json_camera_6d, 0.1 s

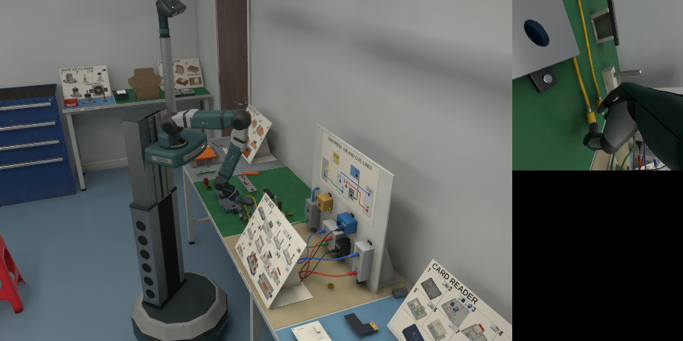R -30 248 2221, 21 97 -8, 92 -17 34, 13, tips 18 27 106, 17 67 108, 6 43 74. Base. Camera 2063, 0 -90 -44
{"arm": {"position": [-0.030, 0.248, 2.221], "rotation": [-0.318, 0.150, 0.936, 0.925, -0.170, 0.341], "gripper": 0.013, "thumb": [0.018, 0.027, 0.106], "index": [0.017, 0.067, 0.108], "middle": [0.006, 0.043, 0.074]}, "base": [0.000, 0.000, 0.000]}

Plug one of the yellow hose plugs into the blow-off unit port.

{"arm": {"position": [-0.030, 0.260, 2.228], "rotation": [-0.316, 0.152, 0.937, 0.926, -0.168, 0.339], "gripper": 0.013, "thumb": [0.018, 0.027, 0.106], "index": [0.017, 0.067, 0.108], "middle": [0.007, 0.043, 0.075]}, "base": [0.000, 0.000, 0.000]}
